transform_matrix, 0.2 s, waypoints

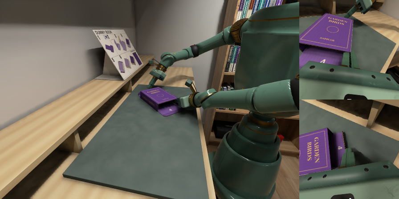R 611 -267 50, 59 23 -77, 36 -93 -1, 0. L 493 -62 40, 33 -85 -42, -94 -35 -1, 2. Base. Camera 737 589 384, -13 -89 -44, -99 15 -1
right matrix: 0.720 0.358 0.595 0.611 0.272 -0.934 0.233 -0.267 0.639 -0.006 -0.769 0.050; gripper: 0.000
left matrix: 0.139 -0.935 0.325 0.493 -0.394 -0.354 -0.848 -0.062 0.908 -0.010 -0.418 0.040; gripper: 0.002
base: 0.000 0.000 0.000

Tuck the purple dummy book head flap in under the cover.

right matrix: 0.720 0.359 0.595 0.612 0.272 -0.933 0.234 -0.272 0.639 -0.007 -0.769 0.038
left matrix: 0.145 -0.937 0.317 0.493 -0.399 -0.349 -0.848 -0.062 0.905 -0.004 -0.425 0.040; gripper: 0.000
